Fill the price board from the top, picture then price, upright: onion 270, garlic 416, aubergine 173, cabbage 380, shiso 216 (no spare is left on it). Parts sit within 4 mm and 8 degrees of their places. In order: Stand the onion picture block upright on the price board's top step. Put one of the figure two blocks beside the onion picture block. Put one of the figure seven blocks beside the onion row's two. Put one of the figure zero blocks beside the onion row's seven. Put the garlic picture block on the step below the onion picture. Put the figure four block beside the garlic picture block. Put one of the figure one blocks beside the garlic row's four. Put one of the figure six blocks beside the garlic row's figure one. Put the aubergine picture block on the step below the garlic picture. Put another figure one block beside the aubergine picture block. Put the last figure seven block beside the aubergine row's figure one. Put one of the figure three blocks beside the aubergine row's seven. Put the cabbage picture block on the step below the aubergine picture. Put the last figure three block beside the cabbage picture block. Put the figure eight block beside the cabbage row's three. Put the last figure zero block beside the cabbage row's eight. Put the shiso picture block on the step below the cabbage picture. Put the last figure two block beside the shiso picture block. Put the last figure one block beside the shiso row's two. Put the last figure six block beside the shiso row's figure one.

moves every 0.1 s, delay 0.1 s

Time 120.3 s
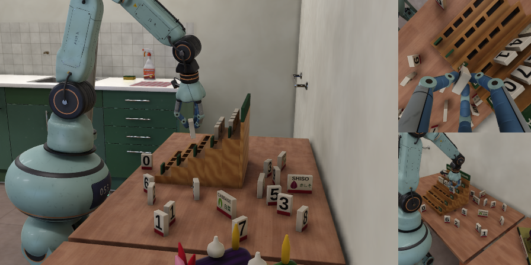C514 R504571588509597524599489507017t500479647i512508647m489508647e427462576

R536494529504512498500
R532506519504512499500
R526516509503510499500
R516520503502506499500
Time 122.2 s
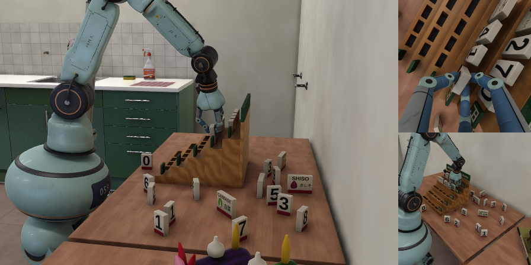C514 R518581596515595528598489486017t500479647i512508647m489508647e441467577

R504506503495501506500
R506507504494501507500
R505506503495500508500
R503503502497500505500
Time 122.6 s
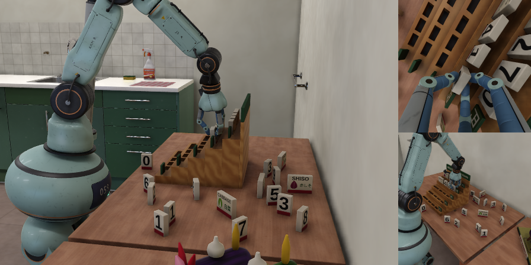C514 R519584597507598521599496486017t500479647i512508647m489508647e448470579

R502501501498500502500
R500500500499500501500
R500500500
hold
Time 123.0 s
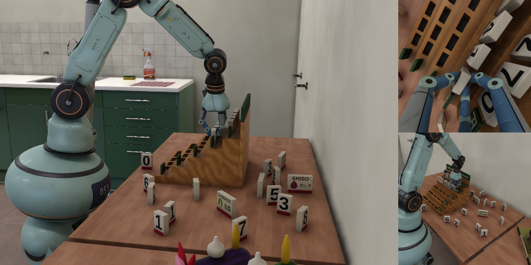C514 R520584597503598518599500486017t500479647i512508647m489508647e449471579

hold
Rt500500499i501500500m499500500
Rt500501500i499500500m501500500
Rt500498500i502501500m498501500
Rt500496500i503502500m496502500
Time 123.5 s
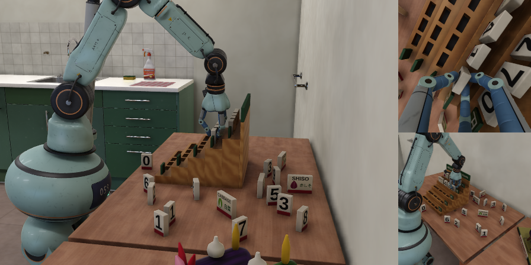C514 R520584597503598519599500486019t500478648i513509648m489509647e449471579

R499499500t500490499i512506499m488506500
R499497500t500489499i514507499m486507500
R500491500t500495499i511505499m489505500
R500484499i505502500
